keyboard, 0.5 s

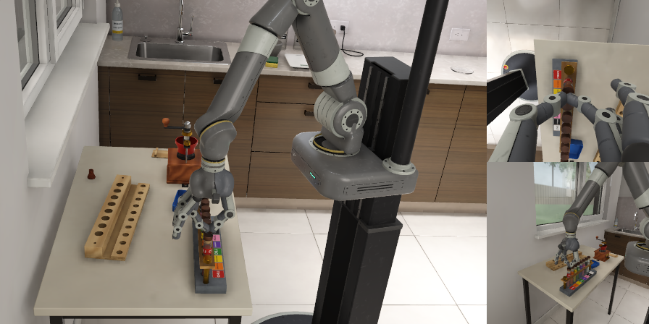R -14 876 1332, 1 100 0, -100 1 -10, 0, tips 0 -12 175, 30 85 180, 0 5 176, -30 85 179. Base. Camera 1059, 4 45 89, 100 -9 0

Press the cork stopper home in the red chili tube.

> d1 f23 s3 thumb 0 4 -3 index 0 21 -9 middle 0 -5 -4 ring 0 22 -9
